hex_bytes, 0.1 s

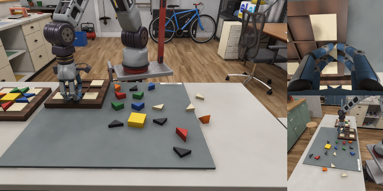R -287 394 668, 1 100 1, -2 1 -100, 5, tips 19 -10 146, 18 11 146, -18 12 146, -18 -10 146. Camera 443, 0 50 86, 100 0 0

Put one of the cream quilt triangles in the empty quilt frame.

800800800800800800FFF8097D28187F385382D7F384D8267F37B382B
